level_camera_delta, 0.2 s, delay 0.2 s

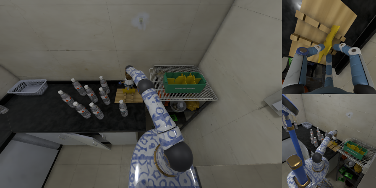R -131 733 669, -15 98 12, 1 -12 99, 29, tips 0 -22 147, 19 11 146, -19 11 147. Base. Head 0 52. Camera 849, 0 78 62, 100 0 0

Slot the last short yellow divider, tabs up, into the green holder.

R500500500500500500487t500509500i495497500m506496500 B500500500 E499500
